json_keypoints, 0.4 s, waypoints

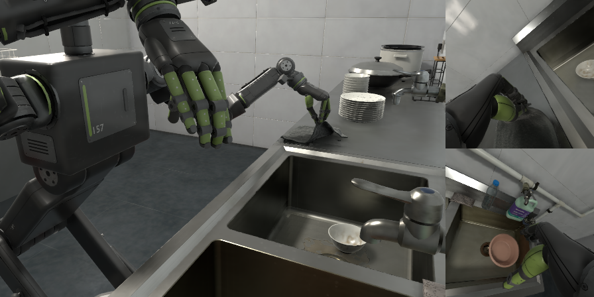R 460 -207 1109, 0 0 -100, 91 -42 0, 96, tips 15 -12 123, 21 106 124, 4 106 125, -13 107 122, -28 104 102. L 453 639 894, 19 1 -98, -98 -2 -20, 0, tips 15 -38 125, 22 -51 126, 5 -50 126, -13 -47 121, -27 -49 110. Camera 702 -600 1248, -43 83 -35, 89 45 -1
{"right": {"points": [459.5, -207.8, 1229.0, 407.2, -182.9, 1108.9, 512.2, -232.1, 1109.0], "thumb": [14.9, -12.0, 123.1], "index": [21.1, 105.6, 124.2], "middle": [4.0, 106.3, 125.3], "ring": [-12.5, 106.7, 121.6], "little": [-28.1, 104.4, 102.2]}, "left": {"points": [429.8, 638.2, 1011.3, 443.3, 638.8, 891.7, 463.0, 639.3, 895.6], "thumb": [14.5, -38.1, 124.8], "index": [22.0, -50.7, 125.8], "middle": [4.8, -50.2, 126.2], "ring": [-12.7, -46.9, 121.2], "little": [-27.2, -49.2, 109.6]}}

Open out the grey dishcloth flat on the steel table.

{"right": {"points": [459.4, -207.7, 1228.9, 407.2, -182.8, 1108.8, 512.2, -232.0, 1109.0]}, "left": {"points": [357.4, 641.5, 987.0, 390.6, 640.4, 871.3, 409.5, 640.1, 878.5], "thumb": [21.6, -81.5, 99.3], "index": [18.1, -23.6, 112.0], "middle": [5.0, -36.0, 118.1], "ring": [-12.7, -47.2, 121.6], "little": [-27.1, -49.6, 109.6]}}
